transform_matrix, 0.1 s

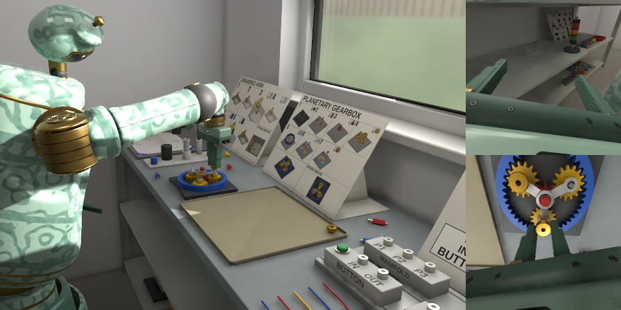R 589 73 835, 0 0 -100, -20 98 0, 23. L 232 310 607, 69 -72 -7, -71 -66 -25, 110. Base. Camera 24 -1100 1276, 45 84 -30, 88 -47 1
right matrix: -0.979 -0.202 0.002 0.589 -0.202 0.979 -0.004 0.073 -0.001 -0.005 -1.000 0.835; gripper: 0.023
left matrix: -0.133 -0.714 0.687 0.232 -0.217 -0.655 -0.723 0.310 0.967 -0.245 -0.068 0.607; gripper: 0.110
base: 0.000 0.000 0.000

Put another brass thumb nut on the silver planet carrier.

right matrix: -0.978 -0.208 -0.001 0.589 -0.208 0.978 -0.002 0.073 0.002 -0.002 -1.000 0.830; gripper: 0.000
left matrix: -0.133 -0.714 0.687 0.232 -0.217 -0.655 -0.723 0.310 0.967 -0.246 -0.068 0.607
